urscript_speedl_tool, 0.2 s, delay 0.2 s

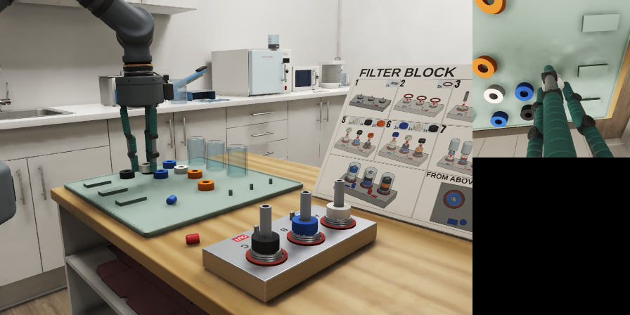R -210 210 878, 1 100 0, -15 1 -99, 33. Base. Camera 267, 0 22 98, 100 2 0

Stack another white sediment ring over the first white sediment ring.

speedl(in_tool([0.196, 0.119, -0.045, 0.00, 0.00, 0.00]), a=5)
rq_move(196)
set_base([0.000, 0.000, 0.00])
